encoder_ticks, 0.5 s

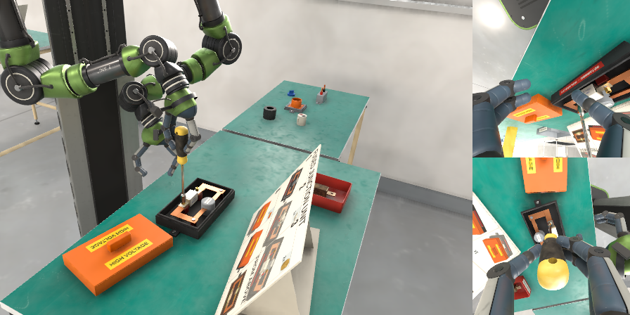R joints -58 1 111 -21 -79 -148, 343 126 227, -1 0 -100, -92 -40 1, 22, tips 0 -21 144, 12 16 146, -12 20 145. L joints -78 -33 110 -40 -100 -27, 225 95 80, 37 -17 -91, 42 91 0, 59, tips 0 39 137, 12 -38 138, -12 -37 138. Torso joints 838. Base. Camera 1154 -188 685, -75 44 -49, 48 87 6
1390,2060,3313,1806,1152,369,22,0,-21,144,12,16,146,-12,20,145,1160,1678,3302,1593,911,1743,59,0,39,137,12,-38,138,-12,-37,138,838,0,0,2048

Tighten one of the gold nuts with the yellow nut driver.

1336,2160,3198,1562,799,923,7,0,5,132,12,-6,136,-12,-2,136,1160,1678,3303,1592,910,1742,59,0,39,137,12,-38,138,-12,-38,138,838,0,0,2048
